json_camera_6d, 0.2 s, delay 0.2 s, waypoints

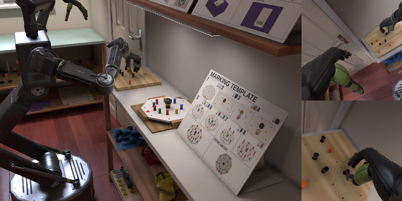R -105 -176 1845, 6 88 47, 68 -38 62, 22, tips 15 28 124, 23 65 125, 6 66 125, -10 41 66, -22 39 59. L -446 -491 1854, 0 91 42, -92 16 -35, 96, tips 15 12 123, 21 -106 124, 4 -106 125, -13 -107 122, -28 -104 102. Base. Camera 685, 0 -91 -42
{"right": {"position": [-0.105, -0.176, 1.845], "rotation": [-0.727, -0.283, 0.626, 0.684, -0.380, 0.623], "gripper": 0.022, "thumb": [0.015, 0.028, 0.124], "index": [0.023, 0.065, 0.125], "middle": [0.006, 0.066, 0.125], "ring": [-0.010, 0.041, 0.066], "little": [-0.022, 0.039, 0.059]}, "left": {"position": [-0.446, -0.491, 1.854], "rotation": [0.384, 0.392, -0.836, -0.923, 0.163, -0.348], "gripper": 0.096, "thumb": [0.015, 0.012, 0.123], "index": [0.021, -0.106, 0.124], "middle": [0.004, -0.106, 0.125], "ring": [-0.013, -0.107, 0.122], "little": [-0.028, -0.104, 0.102]}, "base": [0.000, 0.000, 0.000]}

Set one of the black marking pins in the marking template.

{"right": {"position": [-0.105, -0.175, 1.844], "rotation": [-0.725, -0.280, 0.629, 0.685, -0.378, 0.622], "gripper": 0.022, "thumb": [0.015, 0.028, 0.125], "index": [0.023, 0.065, 0.125], "middle": [0.006, 0.066, 0.125], "ring": [-0.010, 0.041, 0.066], "little": [-0.022, 0.039, 0.059]}, "left": {"position": [-0.446, -0.491, 1.854], "rotation": [0.385, 0.392, -0.836, -0.923, 0.164, -0.348], "gripper": 0.096, "thumb": [0.015, 0.012, 0.123], "index": [0.021, -0.106, 0.124], "middle": [0.004, -0.106, 0.125], "ring": [-0.013, -0.107, 0.122], "little": [-0.028, -0.104, 0.102]}, "base": [0.000, 0.000, 0.000]}
